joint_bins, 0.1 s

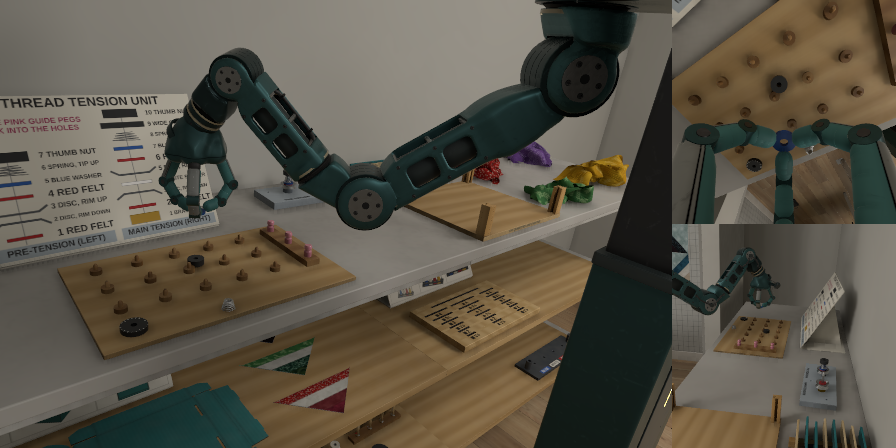R joints -50 47 91 -13 -99 -165, 444 403 125, 0 1 -100, -87 -49 0, 20, tips 0 -18 136, 16 9 136, -16 9 136. Torso joints 613. Base. Camera -267 725 431, 69 -62 -37, -63 -77 9

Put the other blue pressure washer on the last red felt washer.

137 125 134 129 124 127 8 128 128 128 128 128 128 128 128 128 128 128 128 128
